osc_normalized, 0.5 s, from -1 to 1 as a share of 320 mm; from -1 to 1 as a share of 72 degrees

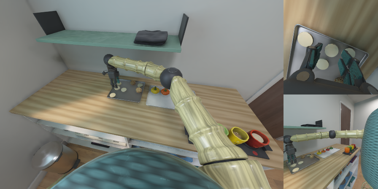R 758 380 884, 1 0 -100, 100 9 1, 60. Base. Head 11 45. Camera 130 15 1440, 69 13 -71, 19 -98 0

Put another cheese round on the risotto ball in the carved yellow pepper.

[0.009, -0.003, -0.035, 0.000, 0.000, 0.026, -0.06, 0.000, 0.000, 0.000, 0.000, 0.000]
